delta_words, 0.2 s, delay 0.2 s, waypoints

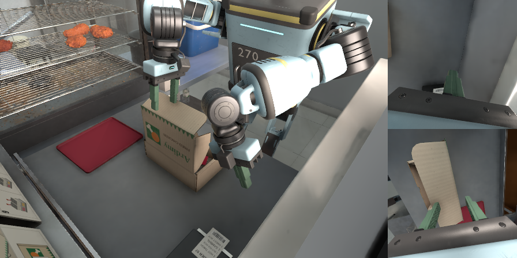R -74 362 587, -6 99 -9, -66 -11 -75, 60. L 138 461 385, 37 91 -20, 65 -41 -64, 0. Base. Camera 630, 2 61 79, 100 -3 0

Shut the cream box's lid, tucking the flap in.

R right 28 down 58 away 32 tipaway 3 tipright 2 close 1 L right 1 tipright 1 open 1 B499500500
